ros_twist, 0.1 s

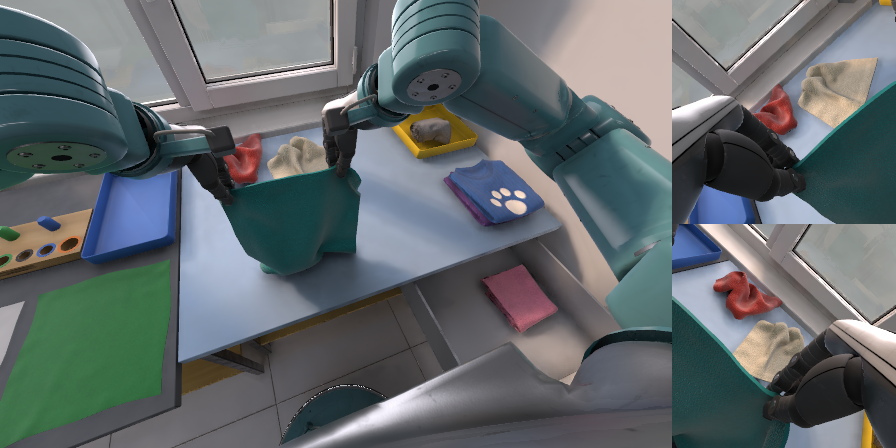R 493 -134 932, -2 10 -99, 99 10 -1, 0, tips 14 37 126, 21 52 126, 3 50 126. L 495 45 933, -3 -10 -99, -99 11 2, 0, tips 16 -39 125, 22 -53 126, 4 -51 126. Base. Head -20 54. Camera 203 -25 1203, 55 -20 -81, -34 -94 0

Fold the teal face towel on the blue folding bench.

right_twist: {linear: {x: 0.107, y: 0.000, z: -0.089}, angular: {x: -0.02, y: 0.11, z: 0.00}}
right_gripper: {position: 0.000}
right_thumb: {thumb_x: 0.000, thumb_y: 0.000, thumb_z: 0.000}
right_index: {index_x: 0.000, index_y: 0.000, index_z: 0.000}
right_middle: {middle_x: 0.000, middle_y: 0.000, middle_z: 0.000}
left_twist: {linear: {x: 0.103, y: 0.000, z: -0.090}, angular: {x: 0.02, y: 0.07, z: 0.00}}
left_gripper: {position: 0.000}
left_thumb: {thumb_x: 0.000, thumb_y: 0.000, thumb_z: 0.000}
left_index: {index_x: 0.000, index_y: 0.000, index_z: 0.000}
left_middle: {middle_x: 0.000, middle_y: 0.000, middle_z: 0.000}
cmd_vel: {linear: {x: 0.000, y: 0.000}, angular: {z: 0.00}}
head: {pan: 0.00, tilt: 0.00}
